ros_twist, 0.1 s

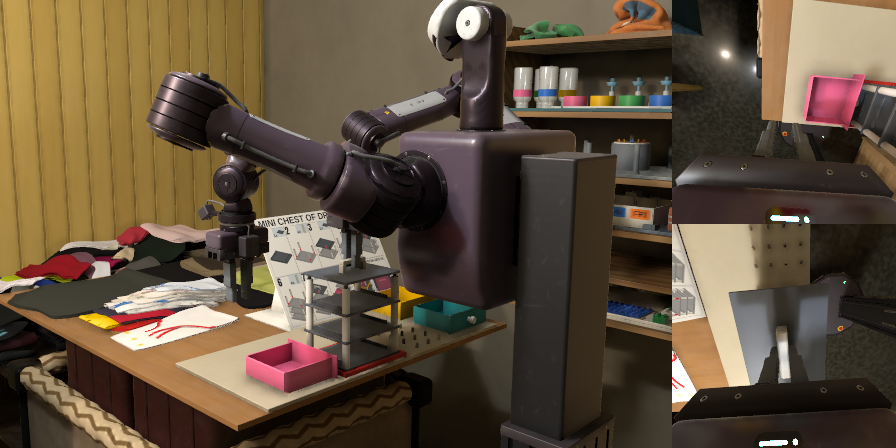R 412 -57 225, -1 0 -100, -100 -1 1, 13. L 411 242 210, 0 0 -100, 0 -100 0, 22. Base. Camera -620 990 554, 71 -69 -17, -70 -72 0

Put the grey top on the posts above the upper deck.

right_twist: {linear: {x: -0.001, y: -0.002, z: -0.027}, angular: {x: 0.00, y: 0.00, z: 0.00}}
right_gripper: {position: 0.000}
left_twist: {linear: {x: 0.000, y: 0.000, z: 0.000}, angular: {x: 0.00, y: 0.00, z: 0.00}}
left_gripper: {position: 0.022}
cmd_vel: {linear: {x: 0.000, y: 0.000}, angular: {z: 0.00}}
